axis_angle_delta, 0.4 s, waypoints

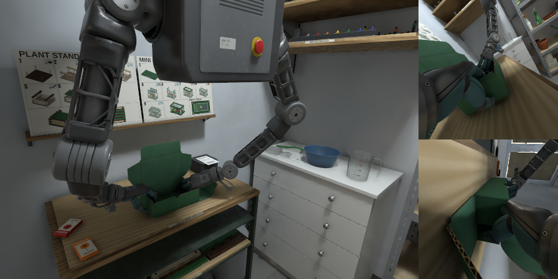R 303 -110 923, 84 12 -52, -9 99 8, 0, tips 15 42 123, 22 53 126, 7 53 126, -12 53 122. L 262 96 921, 0 -48 -88, -2 88 -48, 26, tips 15 -28 123, 21 -68 125, 4 -70 125, -13 -71 122. Base. Camera -505 443 1446, 73 -62 -29, -64 -77 2

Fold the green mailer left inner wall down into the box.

right position: -0.5 -0.2 -0.8; rotation: -0.31 -0.95 -0.03 2.0; thumb: 0.5 3.3 -1.9; index: -0.2 -2.2 -1.1; middle: -0.1 -1.2 -0.7; ring: 0.1 -0.5 -0.3
left position: -0.2 0.3 -0.8; rotation: 0.87 0.47 -0.15 0.5; gripper: 0.5; thumb: 0.0 -0.9 -0.1; index: 0.0 1.0 -0.2; middle: 0.0 0.7 -0.1; ring: 0.1 0.4 -0.1
base: 0.0 0.0 0.0
